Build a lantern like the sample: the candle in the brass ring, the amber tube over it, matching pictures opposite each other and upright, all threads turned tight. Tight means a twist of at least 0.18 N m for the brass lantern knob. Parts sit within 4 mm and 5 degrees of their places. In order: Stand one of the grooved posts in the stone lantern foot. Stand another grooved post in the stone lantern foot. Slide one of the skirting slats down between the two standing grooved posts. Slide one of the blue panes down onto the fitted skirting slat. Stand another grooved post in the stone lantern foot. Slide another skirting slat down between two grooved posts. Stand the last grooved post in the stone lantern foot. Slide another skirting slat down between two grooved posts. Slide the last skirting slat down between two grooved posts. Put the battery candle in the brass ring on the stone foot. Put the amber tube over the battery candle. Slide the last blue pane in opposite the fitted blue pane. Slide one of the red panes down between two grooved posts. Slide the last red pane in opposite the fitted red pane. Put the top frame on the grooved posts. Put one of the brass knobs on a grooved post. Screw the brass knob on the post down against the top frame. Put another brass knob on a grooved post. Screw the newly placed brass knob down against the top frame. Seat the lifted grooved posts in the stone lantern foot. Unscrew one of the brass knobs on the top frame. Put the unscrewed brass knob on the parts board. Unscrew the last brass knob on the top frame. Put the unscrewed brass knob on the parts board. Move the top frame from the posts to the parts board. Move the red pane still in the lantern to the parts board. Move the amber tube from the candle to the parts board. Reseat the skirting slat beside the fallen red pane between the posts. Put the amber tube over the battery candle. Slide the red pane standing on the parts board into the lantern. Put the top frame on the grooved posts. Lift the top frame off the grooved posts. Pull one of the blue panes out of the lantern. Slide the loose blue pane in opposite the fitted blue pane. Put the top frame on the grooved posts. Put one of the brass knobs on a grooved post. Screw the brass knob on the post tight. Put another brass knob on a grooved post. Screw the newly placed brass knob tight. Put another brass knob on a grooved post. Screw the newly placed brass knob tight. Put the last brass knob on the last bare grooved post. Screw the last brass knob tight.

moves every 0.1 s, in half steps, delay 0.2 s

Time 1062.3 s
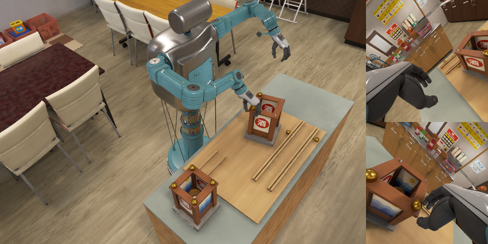C547 R565766507500600500579500438033t515523624i524571626m507570625e491702474 L616738584500600499428500569035t515478624i524428625m506429625e589705673

R503486508i500501500
R508492514
R512496520
R515500523t500501500i500499500m500499500
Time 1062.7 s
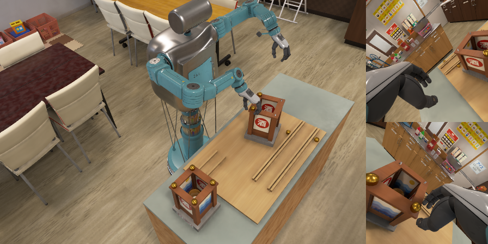C547 R565763508500600500579500438037t515521624i524572626m507573625e492700475 L616738584500600499428500569035t515478624i524428625m506429625e589705673

R513504522t500505499i499497499m500497499
R510504519t500501500i500499500m500499500
hold
hold
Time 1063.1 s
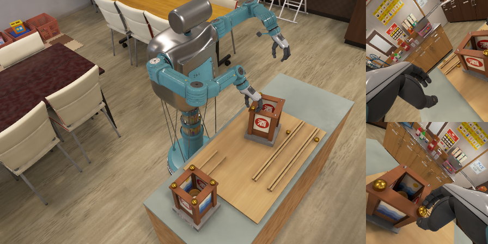C547 R568763513500600500579500438033t515523624i524571625m507571625e496701478 L616738584500600499428500569035t515478624i524428625m506429625e589705673

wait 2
Ri500498500m500499500
Rt500504500i500495500m500495500
Ri500495500
Rt500504500i500494500m500495500
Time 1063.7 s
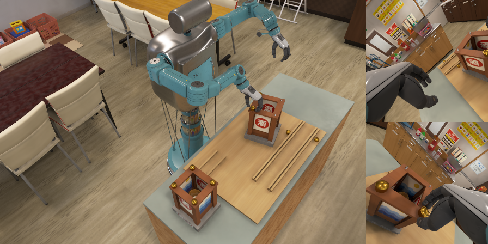C547 R568763513500600500579500438034t515522624i524570626m507571625e497701478 L616738584500600499428500569035t515478624i524428625m506429625e589705673

Rt500504500m500495500
hold
Rt500504500
Rt500505499i499496499m500497499
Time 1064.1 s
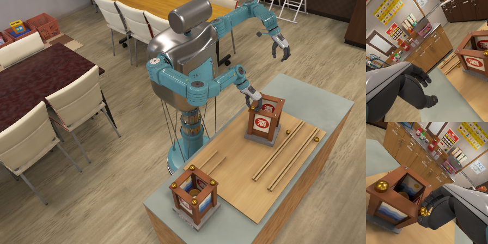C547 R568763513500600500579500438023t515527624i524564626m507565626e497701478 L616738584500600499428500569035t515478624i524428625m506429625e589705673

Rt501509497i499494498m499495497
hold
Rt501510498i499493499m500493498
Rt501516496i499491498m500492498
Rt502520494i498489497m500490497
R500500500499506502500t502521493i498488496m499489496
R500500500499514502500
R500500500500520500500t502522493i498488496
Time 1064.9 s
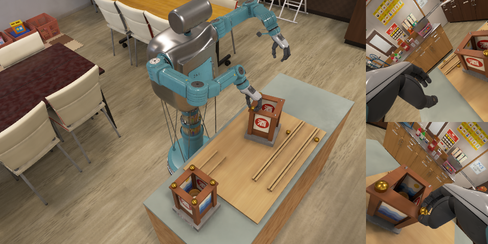C547 R568763513500600500579500438017t515530624i524561626m506563625e497701478 L616738584500600499428500569035t515478624i524428625m506429625e589705673

R500500500500522500500t503525491i497487495m500487494
R500500500500524500500t505528489i497486495m500486494
R500500500500522500500t506529488i497485494m500485493e516498515
R500500500500516500500
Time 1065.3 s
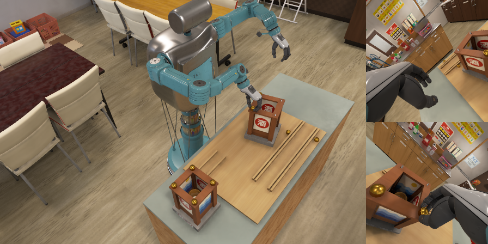C547 R569763513500600500570500429016t513530624i525560625m506562625e499701481 L616738584500600499428500569035t515478624i524428625m506429625e589705673

hold
Rt508529488m499484493
hold
hold
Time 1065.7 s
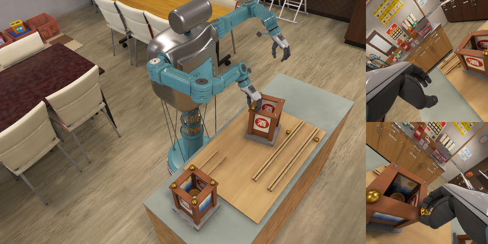C547 R569763513500600500562500422016t512531624i525559625m506563625e501701483 L616738584499600499428500569035t515478624i524428625m506429625e589705673

R500500500500508500500
R500500500500518500500
R500500500500524500500
R500500500500524500500t509529488
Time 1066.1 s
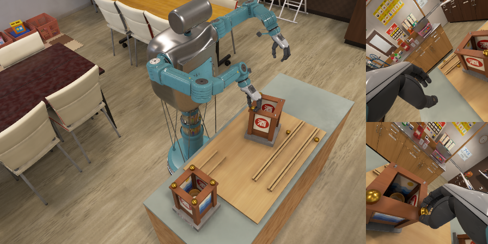C547 R569763513500600500561500421015t512531624i525559625m506563625e502701483 L616738584500600499428500569035t515478624i524428625m506429625e589705673

R500500500500516500500
R500500500502508501500
hold
hold
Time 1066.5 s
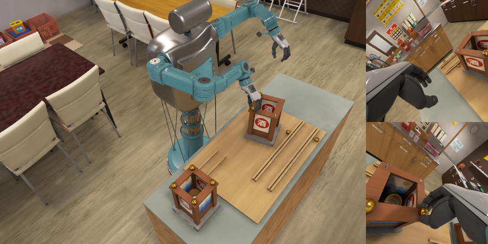C547 R569763513500600500548500412015t512531624i525559625m506563625e504702486 L616738584500600499428500569035t515478624i524428625m506429625e589705673

Rt511529488i495485494
hold
hold
hold
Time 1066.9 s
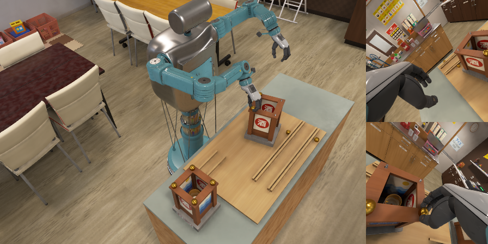C547 R569763513500600500548500412016t512531624i525560625m506563625e504703486 L616738584500600499428500569035t515478624i524428625m506429625e589705673

hold
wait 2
R498500499500512500500
R498500499500522500500
R500500500500524500500t511530488
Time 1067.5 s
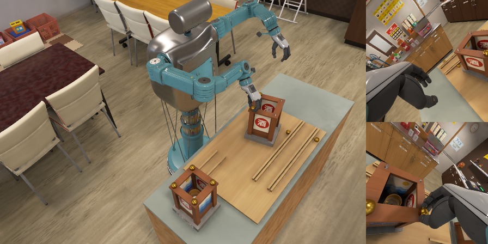C547 R569763513500600500547500412016t513531624i524561625m506563625e504702486 L616738584500600499428500569035t515478624i524428625m506429625e589705673

R501500498500522500500e513500516
R500500500500516500500
hold
hold
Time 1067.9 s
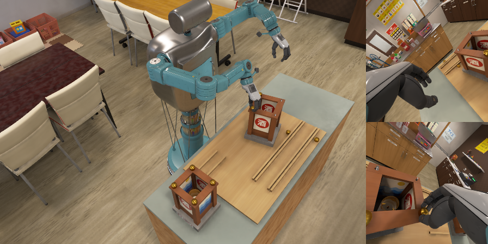C547 R569763513500600500534500406016t513530624i523561625m506562625e507703488 L616738584500600499428500569035t515478624i524428625m506429625e589705673

Rt512530487
hold
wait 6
Rt502527489
R497500501t493518492i499489496m500486494
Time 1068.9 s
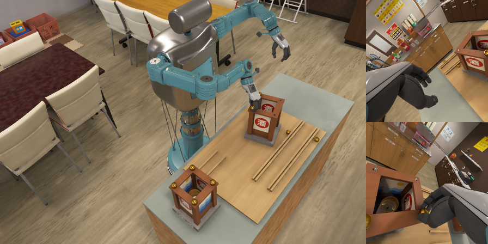C547 R569763513500600500532500405012t522533623i523558625m505562625e507703489 L616738584499600499428500569035t515478624i524428625m506429625e589705673

Rt492511496
Rt493507498i499491497m500492496
Rt493494502i500500499m500501498
Rt490478506i501511501m500511501
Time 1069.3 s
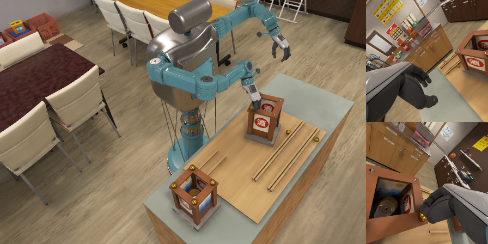C547 R569763512500600500531500405000t527549618i523556624m506556624e507703489 L616738584499600499428500569035t515478624i524428625m506429625e589705673

Rt489473506i502515501m500515501
Rt487470506m501514502
Rt486470504m500507501
Rt489482501
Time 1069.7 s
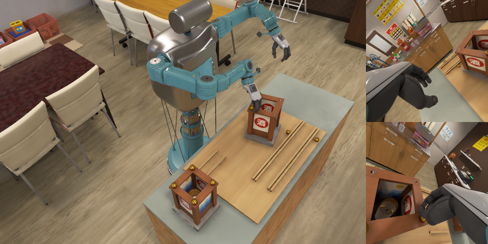C547 R570763513500600500531500405016t524537622i524567625m506568625e507703489 L617738584499600499428500569035t515478624i524428625m506429625e589705673

Rt498498500m500499500
Rt502506500
R500500500500496500500t504508500
R498500499500474500500
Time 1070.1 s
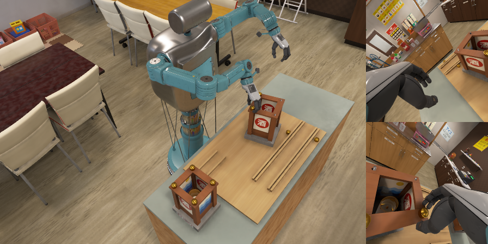C547 R569763513500600500531500405041t512516624i524571625m506572625e507703489 L616738584499600499428500569035t515478624i524428625m506429625e589705673

R498500499500440500500t501503500
R498500499500416500500e448482447
R498498499500406500500
R498498499500426500500
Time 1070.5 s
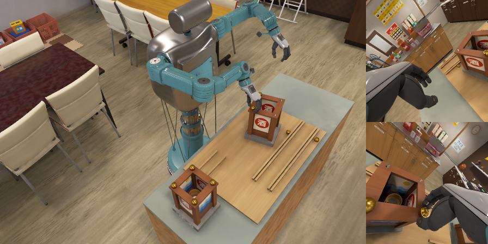C547 R569764513500600500550500414035t515522624i524571625m506571625e504702485 L616738584499600499428500569035t515478624i524428625m506429625e589705673

R500500500500464500500
R502500501500490500500
hold
hold
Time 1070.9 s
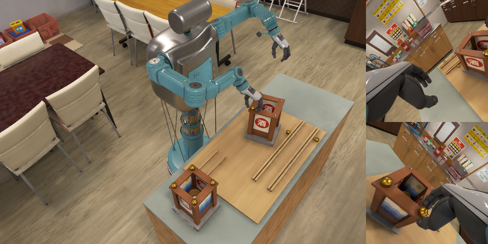C547 R568763513500600499586500449034t515523624i524571625m506571625e494701477 L616738584500600499428500569035t515478624i524428625m506429625e589705673

hold
R499500497t500504500i500495500m500495500
R499500497
Rt500504500i500495500m500495500
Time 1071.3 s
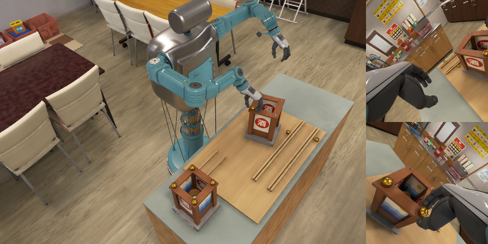C547 R568763513500600499586500449034t515523624i524571625m506571625e494701477 L616738584500600499428500569035t515478624i524428625m506429625e589705673

Rt500504500i500495500m500495500
Rt500504500i500495500m500495500
Rt500504500i500494500m500495500
Rt500501500i500499500m500499500
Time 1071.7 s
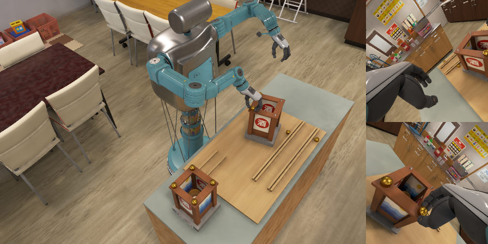C547 R568763513500600499586500449022t515528624i524565626m506564625e494701476 L616738584500600499428500569035t515478624i524428625m506429625e589705673

Rt501512497i499494498m500495498
Rt502523492i498489496m499490495
R500500500503502499500t503531487i497485494m499486493
R500500500501508498500t504529488
R500500500500514500500t505526490i497485495
R500500500500518500500t506527489m499486494
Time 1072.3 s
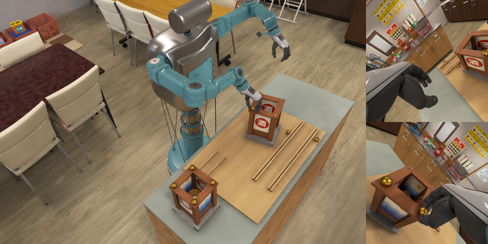C547 R568763513500600500586500449017t514531624i524562625m506562625e494701476 L616738584500600499428500569035t515478624i524428625m506429625e589705673

R500500500500520500500t506529488i497484494
R500500500500520500500t507529488
R500500500500520500500e515496512
R500500500500520500500
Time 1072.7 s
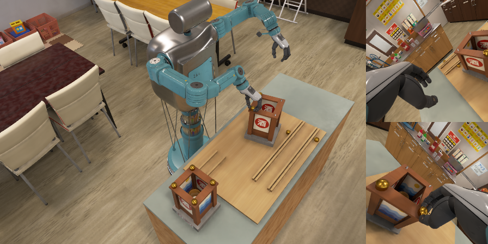C547 R568763513500600500579500439016t512531624i524562625m505562625e496701478 L616738584500600499428500569035t515478624i524428625m506429625e589705673

R500500500499518502500
R500500500500512500500
hold
Rt509529488m501485493
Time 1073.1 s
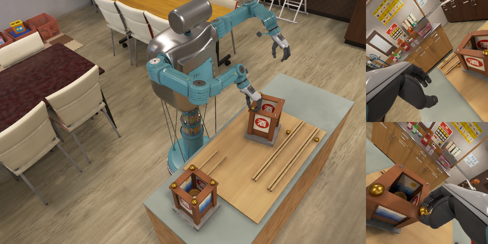C547 R568763513500600500570500429016t511531624i524562625m505562625e499701480 L616738584500600499428500569035t515478624i524428625m506429625e589705673

hold
hold
R500500500502510501500
R500500500502520501500
R500500500499524502500t510529488
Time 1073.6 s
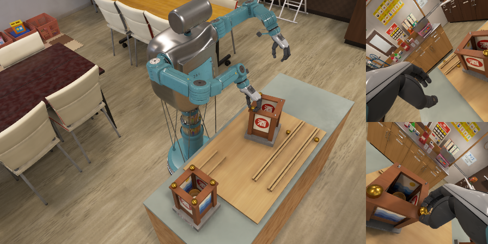C547 R568763513501600500569499427016t512531624i525562625m506562625e499701481 L616738584500600499428500569035t515478624i524428625m506429625e589705673

R500500500499522502500
R498500499500514500500
R498500499
hold
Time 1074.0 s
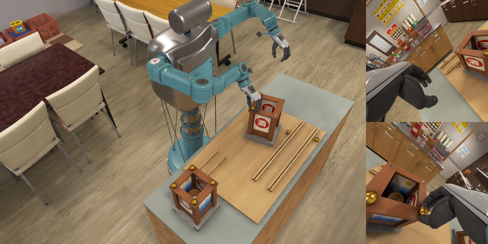C547 R568763513500600500557500418016t512531624i524561625m507563625e502702483 L616738584499600499428500569035t515478624i524428625m506429625e589705673

Rt512529488
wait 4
Rt513530487m498484492
hold
hold
Rt508523492i497489496m500488495
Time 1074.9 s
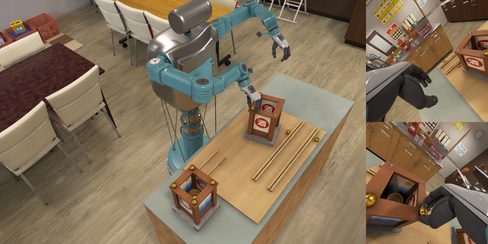C547 R568763513500600500556500417016t512531624i524561625m507563625e502702483 L616738584499600499428500569035t515478624i524428625m506429625e589705673

Rt502508498i499496499m501496499
Rt499499500i500500499m501501500
Rt499498500i500501500m501502500
Rt500498500i500502500m500502500
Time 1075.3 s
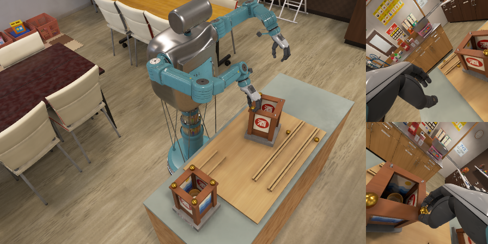C547 R568763513500600500556500417016t515531624i524561625m505562625e502702483 L616738584499600499428500569035t515478624i524428625m506429625e589705673

Rt500498500m500503500
Rt500495500i499505500m500506500
Rt500493500i499508500m500507500
Rt501495500i499509500m501505500
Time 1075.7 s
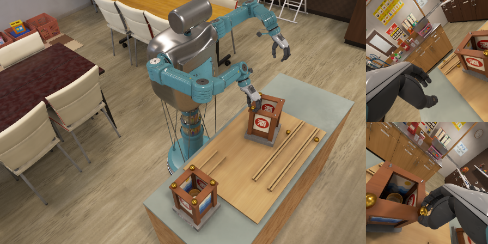C547 R568763513500600500555500417023t514528624i525564625m506565625e502702484 L616738584500600499428500569035t515478624i524428625m506429625e589705673

Ri499504500
hold
Ri500499500
hold
hold
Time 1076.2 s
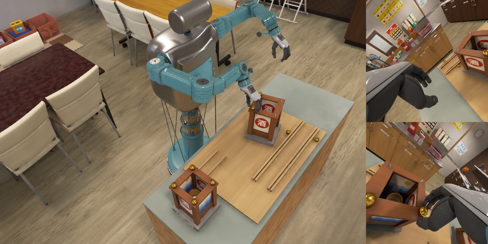C547 R568763513500600500555500417035t515522624i524572625m507571625e502702484 L616738584500600499428500569035t515478624i524428625m506429625e589705673

R497470497
R487444490e485464490
R459448469500498500500e456460465
R432468448500494500500
R420480436500492500500
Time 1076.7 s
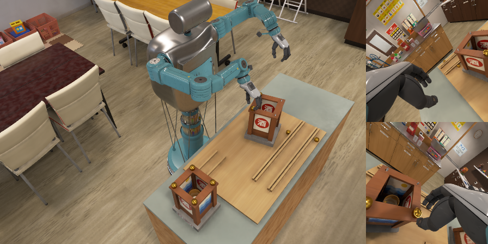C547 R566756512500600500555500417035t515522624i524572625m507571625e501699482 L616738584499600499428500569035t515478624i524428625m506429625e589705673

R418482436500494500500
R419482438499494502500
R419482438499494502500e394488458
R419482438501492503500e386488468
